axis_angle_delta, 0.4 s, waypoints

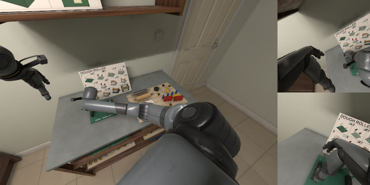R 705 -47 140, 9 30 -95, 96 -29 0, 91, tips 17 -7 124, 29 101 124, 6 100 125, -13 40 66. L 604 58 430, 0 0 -100, -100 0 0, 96, tips 17 13 122, 29 -106 123, 6 -107 125, -18 -107 121. Base. Head -41 45. Camera 111 -53 713, 53 -46 -71, -66 -75 0

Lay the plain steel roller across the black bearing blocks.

right position: -0.3 -1.7 2.8; rotation: 0.77 0.32 -0.56 0.4; gripper: 7.8; thumb: 0.0 0.8 0.0; index: -0.1 -0.9 0.0; middle: 0.0 -0.8 0.0; ring: 0.0 0.0 0.0
left position: 0.0 0.0 0.0
base: 0.0 0.0 -0.1
head: 0.1 0.0
